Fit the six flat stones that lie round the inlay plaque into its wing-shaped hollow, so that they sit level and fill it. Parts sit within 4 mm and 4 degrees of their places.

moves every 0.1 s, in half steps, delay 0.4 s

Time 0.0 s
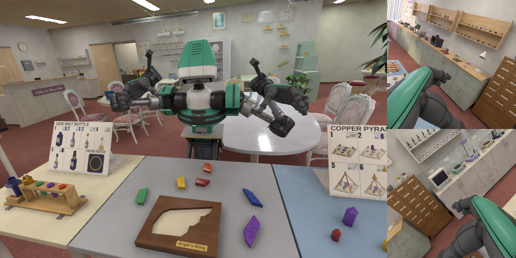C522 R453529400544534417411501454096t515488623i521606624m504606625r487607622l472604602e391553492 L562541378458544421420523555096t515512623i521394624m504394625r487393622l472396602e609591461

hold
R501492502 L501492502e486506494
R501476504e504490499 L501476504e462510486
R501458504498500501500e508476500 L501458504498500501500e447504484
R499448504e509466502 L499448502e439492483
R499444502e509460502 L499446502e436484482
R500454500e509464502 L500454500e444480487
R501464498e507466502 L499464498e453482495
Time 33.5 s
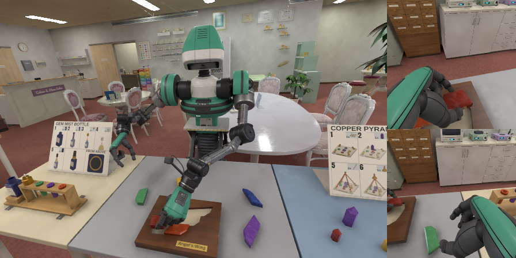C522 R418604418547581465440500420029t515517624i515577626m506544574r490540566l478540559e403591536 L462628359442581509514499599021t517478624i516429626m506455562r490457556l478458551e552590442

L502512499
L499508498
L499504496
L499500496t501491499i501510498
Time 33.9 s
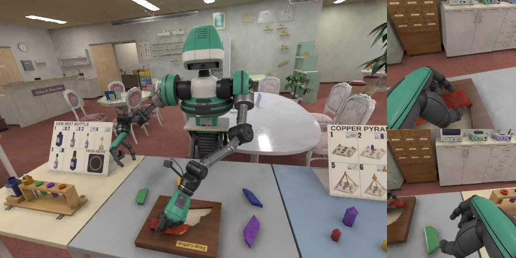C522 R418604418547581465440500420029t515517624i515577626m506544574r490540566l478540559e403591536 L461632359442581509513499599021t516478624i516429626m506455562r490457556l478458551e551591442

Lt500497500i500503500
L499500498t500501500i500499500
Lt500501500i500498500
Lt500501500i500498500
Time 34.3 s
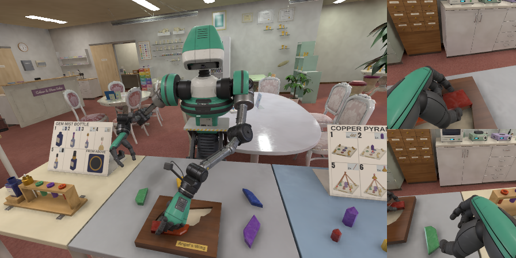C522 R418604418547581465440500420029t515517624i515577626m506544574r490540566l478540559e403591536 L461634359442581509513499599021t516478624i516429626m506455562r490457556l478458551e550590442

Lt500502500i500497500
hold
Li500497500m500500501r500500501
Lm500501505r500501502l500500503
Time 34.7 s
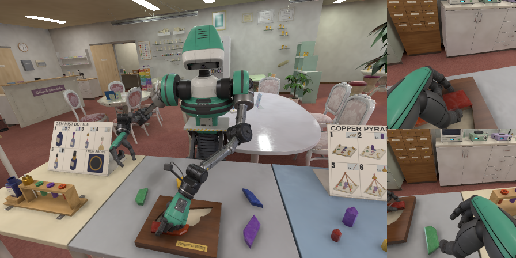C522 R418604418547581465440500420029t515517624i515577626m506544574r490540566l478540559e403591536 L461634358442581509513499599023t515480624i516428626m506455562r490457556l478458551e549590442

L502496501m500501506r500502506l501502505
L502490501m500500506r500501504l501503506
L502478499m500500506r500501506l500501503
L502468499501502498500t500503500i499498500m500501505r500501505l500500502
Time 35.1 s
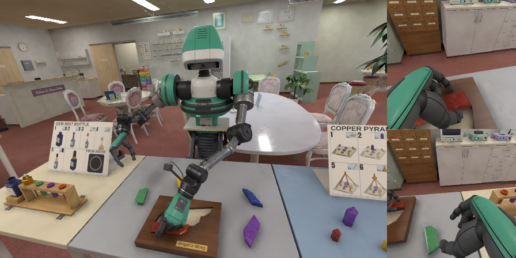C522 R418604418547581465440500420029t515517624i515577626m506544574r490540566l478540559e403591536 L461634358442581509513499599027t515482624i515424626m506455563r490457556l478458551e549590442

L510466499500510494500t500506500i499495500m500501504l500500502
L520472498497518490500t500505500i500496500
L530484497496524487500r500500501
L537492497497530484500l501500501
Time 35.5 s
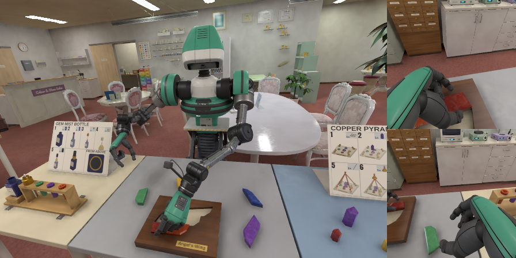C522 R418604418547581465440500420029t515517624i515577626m506544574r490540566l478540559e403591536 L462631358442581509513499599027t515482624i515424626m506456571r490459562l478460557e550590442

L541498496495534483500
L541500498492536481500
L541502498492534481500l500501501
L541502498491534484500
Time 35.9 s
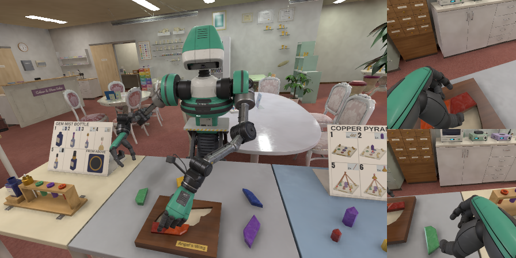C522 R418604418547581465440500420029t515517624i515577626m506544574r490540566l478540559e403591536 L467626358450586515527499596034t515487624i515420626m506457574r490460566l478460559e553588439

L542500500491534484500
L542500500489534484500
L542500500487534485500
L542502500487534485500
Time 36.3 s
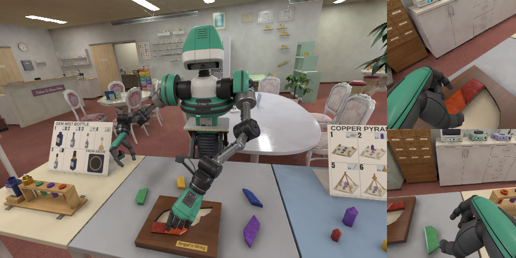C522 R418604418547581465440500420029t515517624i515577626m506544574r490540566l478540559e403591536 L476627358467592520550499587034t515487624i515419626m506457574r490460566l479461560e556584436

L544502499487534485500
L542502500486536488500
L542502502484536490500
L542500502484534490500
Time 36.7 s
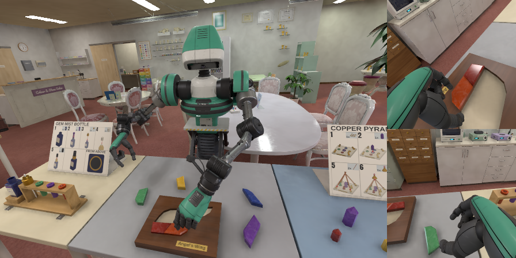C522 R418604418547581465440500420029t515517624i515577626m506544574r490540566l478540559e403591536 L485627358482597518570499572034t515487624i515419626m506457574r490460566l479461560e559581434

L542500502483534491500
L544502501483534493500
L545504503483534493500
L545502503484534494500
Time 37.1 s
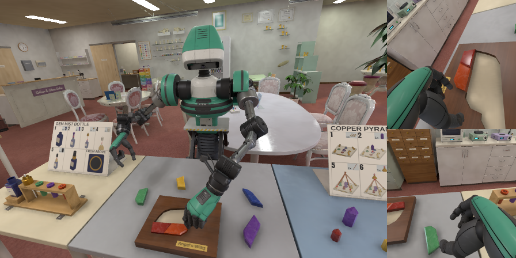C522 R418604418547581465440500420029t515517624i515577626m506544574r490540566l478540559e403591536 L495628358494599510586500551034t515487624i515419626m506457574r490460566l479461560e563581434

L544502501482534495500
L544502501482534497500
L545504503480534497500
L545502503481534499500e540502507
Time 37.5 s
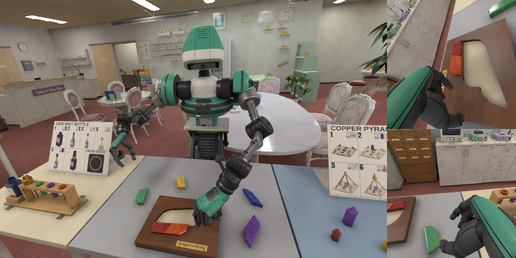C522 R418604418547581465440500420029t515517624i515577626m506544574r490540566l478540559e403591536 L504629358501600497596499529034t515487624i515419626m506457574r490460566l479461560e570582434

L547504503482534501500
L546502501482534501500
L546504501482534503500
L546504501482534503500
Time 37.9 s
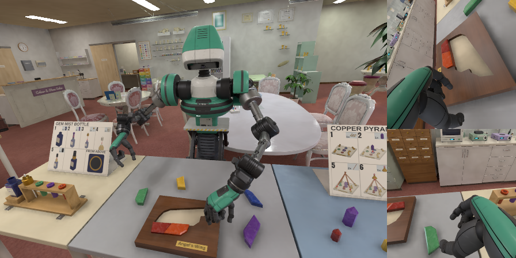C522 R418604418547581465440500420029t515517624i515577626m506544574r490540566l478540559e403591536 L514629357501598483600500504034t515487624i515419626m506457574r490460566l479461560e577583436

L547504503483534505500
L549504502483534505500
L549504502483536507500
L548504500484536509500
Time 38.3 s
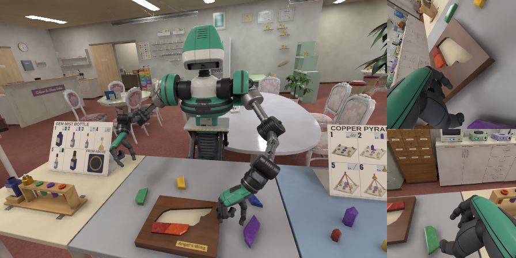C522 R418604418547581465440500420029t515517624i515577626m506544574r490540566l478540559e403591536 L523630357493595470598500479034t515487624i515419626m506457574r490460566l479461560e585584438

L546508501484534509500
L544510499484530509500
L535512500490524507500
L525510499493518506500
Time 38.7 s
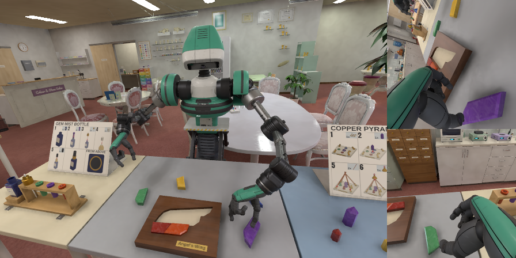C522 R418604418547581465440500420029t515517624i515577626m506544574r490540566l478540559e403591536 L533630357480590461589500455034t515487624i515419626m506457574r490460566l479461560e590585440

L511506501497510503500
L504502501
hold
L500500500
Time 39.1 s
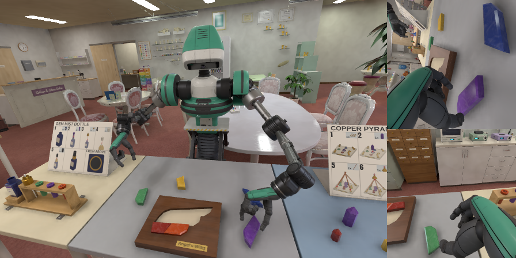C522 R418604418546581465440500420029t515517624i515577626m506544574r490540566l478540559e403591536 L541632357466584458578501438034t515487624i515419626m506457574r490460566l479461560e591584440

hold
hold
L498504501
L498508501498500501500
L496514501498502501500
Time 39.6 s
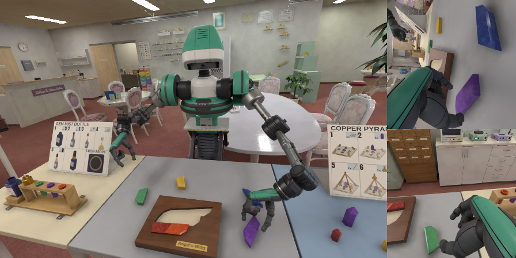C522 R418604418547581465440500420029t515517624i515577626m506544574r490540566l478540559e403591536 L542633357464583458577501436034t515487624i515419626m506457574r490460566l479461560e591583439

L496514501t500498500i500502500
L498514501t500495500i500504500l500500499
L500516500t500498500i500502500
L500514500t500499500i500502500
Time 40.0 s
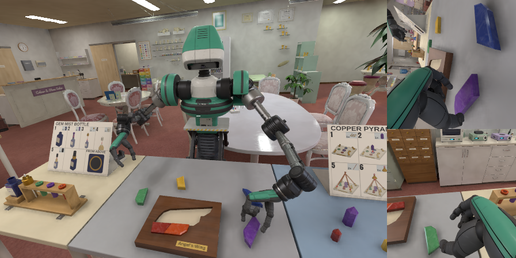C522 R418604418547581465440500420029t515517624i515577626m506544574r490540566l478540559e403591536 L541634357464583457576500436034t515487624i515419626m506457574r490460566l479461560e590584440

L500512500t500494499i500507499m500500499r500500499
L500508500t500496500i500506500m500500501r500500501l501500500
L500506500t500491500i500506500
Lt500497500i500499500m500500501r500500501
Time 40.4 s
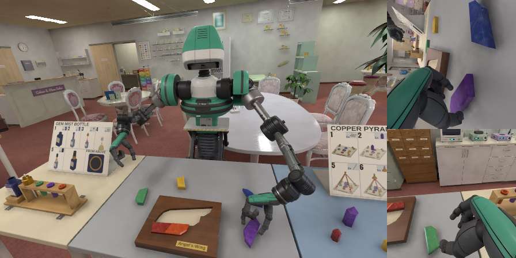C522 R418604418547581465440500420029t515517624i515577626m506544574r490540566l478540559e403591536 L541638357463583457576500435030t515484624i515422626m506457574r490460566l478461559e589584439

Lt500497500
Li500506499m500500499r500500499
Lt501493499i501511498m500500497r500500497l500499498
Lt501489498i501515497l500500497
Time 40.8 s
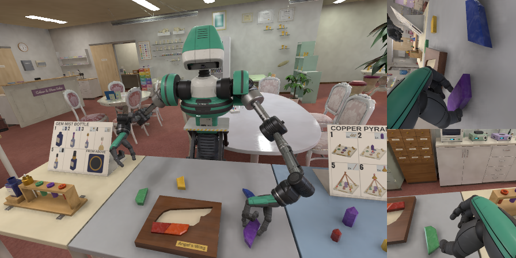C522 R418604418547581465440500420029t515517624i515577626m506544574r490540566l478540559e403591536 L541640357463583457576500435021t515478624i515427626m506457575r490460566l479461559e588585439

Lt501488497m500500497r500500497
Lt501487497m500500497r500500497l501500498
L500496500m500500497r500500497l501499498
L501490502m500500497r500500497l501499498
L501476502m500500497r500500497l500500498
L498464501500498500500
L492460502500492500500m500500497r500499497l500500498
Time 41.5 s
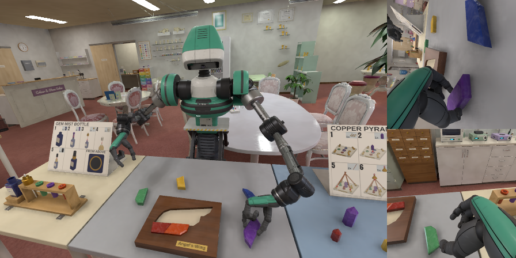C522 R418604418547581465440500420029t515517624i515577626m506544574r490540566l478540559e403591536 L541640357463583457576500435019t515477624i515429625m506457570r490460563l479461556e588585439

L487464506500484500500
L482476510500476500500
L474486512499468502500m500499498r499499499l500499499e537520533
L470492513499464502500
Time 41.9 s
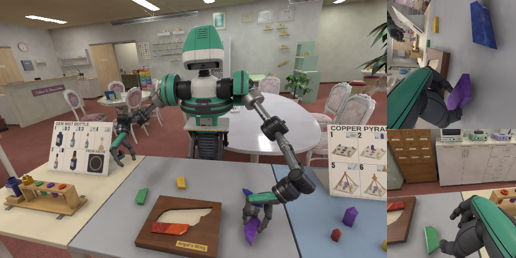C522 R418604417547581465440500420029t515517624i515577626m506544574r490540566l478540559e403591536 L541637357464583457576500435019t515478624i515429625m507457567r491460560l479460554e590584440

L469494514500462500500
L469494514500462500500t500488498m500499499r500499499l500499499
L469496514499462502500
L469496514499462502500
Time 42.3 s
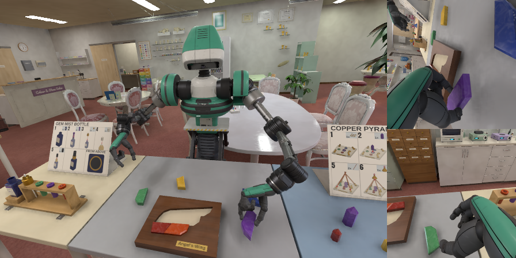C522 R418604417547581465440500420029t515517624i515577626m506544574r490540566l478540559e403591536 L537630358472583452586500449019t515477624i515429625m507456564r490459557l479460552e596588445

L470494513500462500500
L469494514500462500500
L469496514500464500500
L466494512500464500500
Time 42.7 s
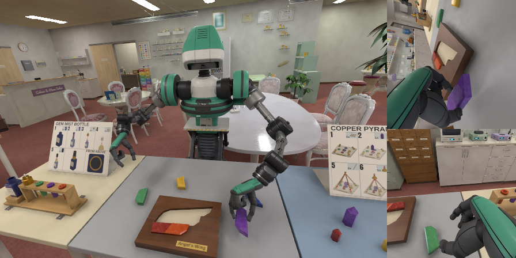C522 R418604417547581465440500420029t515517624i515577626m506544574r490540566l478540559e403591536 L531630361486583446597500475020t515478624i515429625m506455563r490458556l478459551e601591451

L468494512498462501500
L468496512498460501500
L470494511500460500500
L470494511500462500500t499487497r500499500
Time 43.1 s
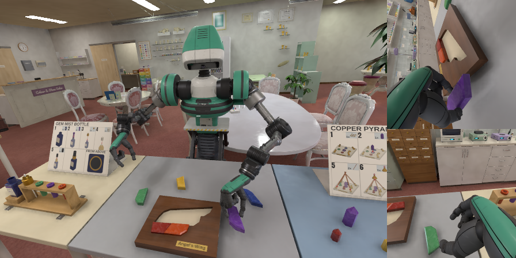C522 R418604418547581465440500420029t515517624i515577626m506544574r490540566l478540559e403591536 L525629363501583444600500503020t515478624i515429625m506455563r490458556l478458551e601594453

L468494512500462500500
L468494512500462500500
L469494509500462500500
L469496509499462498500
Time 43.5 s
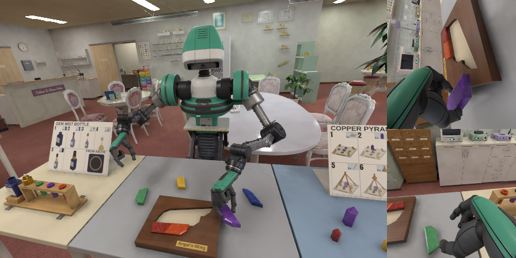C522 R418604418546581465440500420029t515517624i515577626m506544574r490540566l478540559e403591536 L519628366517583447595500531020t515478624i515429625m506455563r490458556l478458551e594599455

L469494509499462498500
L469494509499462498500
L469496509500462500500e441496491
L469496509500462500500e453482476
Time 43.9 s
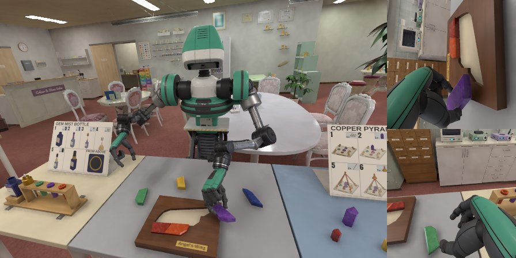C522 R418604418546581465440500420029t515517624i515577626m506544574r490540566l478540559e403591536 L513627368530583454583501555020t514478624i515429625m506455563r490457556l478458551e583603455

L469494509499462498500e457474467
L471494509499462498500e448476474
L471494509500462500500
L469496509500462500500
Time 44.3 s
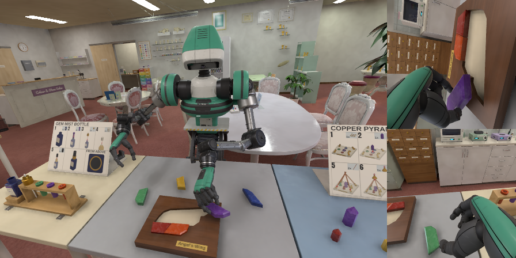C522 R418604417546581465440500420029t515517624i515577626m506544574r490540566l478540559e403591536 L507627370542583464564500576020t514478624i515429625m506455563r490457556l478458551e570604454

L469498509500462500500
L471498509500462500500e438470489
L475500507500466500500e447462484
L481502506500474500500e459466487
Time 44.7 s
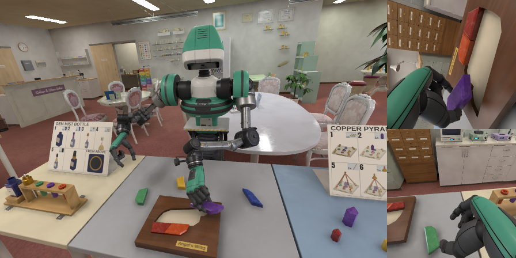C522 R418604417546581465440500420029t515517624i515577626m506544574r490540566l478540559e403591536 L502626372551583478540500591020t514478624i515429625m506455563r490457556l478458551e559600449

L487504504500480500500e471474492
L492504502e485486492
L496500501e498492492
L500500500500500500500
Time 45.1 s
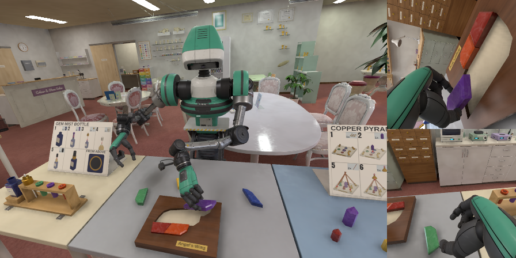C522 R418604418546581465440500420029t515517624i515577626m506544574r490540566l478540559e403591536 L496626375555583492514500599020t514478624i515429625m506455563r490457556l478458551e546594447

hold
hold
hold
L498504501501498502500
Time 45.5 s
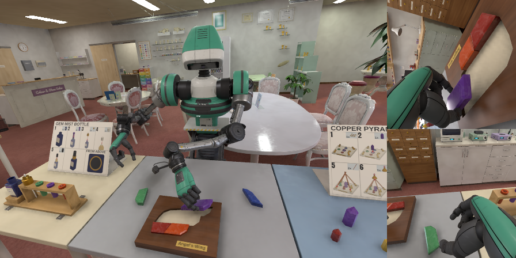C522 R418604418547581465440500420029t515517624i515577626m506544574r490540566l478540559e403591536 L494627375556583497505499600020t514478624i515429625m506455563r490457556l478458551e542590445

L498510499501498504500e499494496
L498516499503498503500e502492493
L500518500e503494495
L501520502e503498497
L500516500e503498497
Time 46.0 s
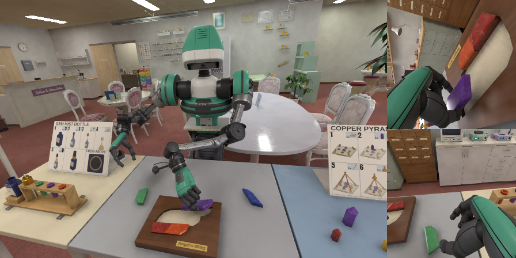C522 R418604418547581465440500420029t515517624i515577626m506544574r490540566l478540559e403591536 L494628375555583498505500600020t514478624i515429625m506455563r490457556l478458551e542590445

L500512500e503498497
L502508501e505496496
L502504501e507494494
L504502501t501491498i502510498e508496493
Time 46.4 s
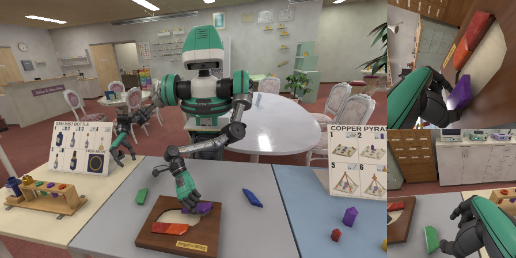C522 R418604417547581465440500420029t515517624i515577626m506544574r490540566l478540559e403591536 L493632375554584500504498600020t514478624i515429625m506455563r490457556l478458551e542589444

Lt500497500i500503500e508498493
L502500501t500501500i500499500
Lt500501500
Lt500502500i500498500
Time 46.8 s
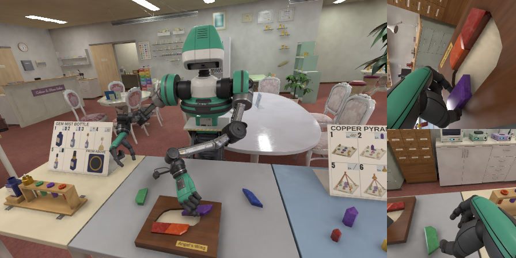C522 R418604417547581465440500420029t515517624i515577626m506544574r490540566l478540559e403591536 L494634375554584499504498600020t514478624i515429625m506455563r490457556l478458551e543588443

Lt500503500i500498500
L500500500t500503500i500497500
Li500498500m500501502r500501501l500501501
Lm500501505r500502504
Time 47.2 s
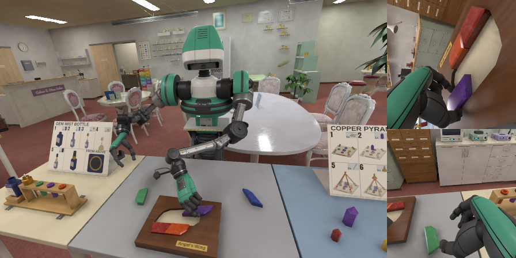C522 R418604417547581465440500420029t515517624i515577626m506544574r490540566l478540559e403591536 L494634375554584499504498600022t514479624i515428625m506455563r490457556l478458551e544588442

L500496500m500500506r500501503l501502505e505492494
L500490500m500500506r500501507l501501504e507488489
L502478499t501500500m500500506r500501505e512484486
L505470503501502502500t501502500i500498500m500501505r500501505l500500502e521490485
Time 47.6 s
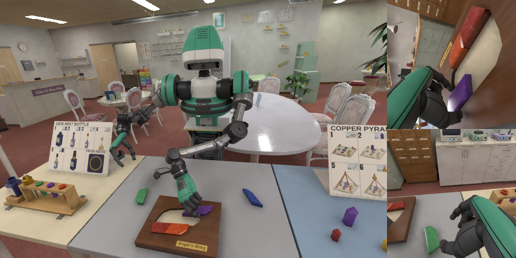C522 R418604418547581465440500420029t515517624i515577626m506544574r490540566l478540559e403591536 L494634375554584499504498600026t514482624i515425625m506455563r490457556l478459551e544588442

L514466504500508508500
L523474508502514514500r500500502l500500502
L536486510504520520500m500500501
L546494513503526524500l500500502
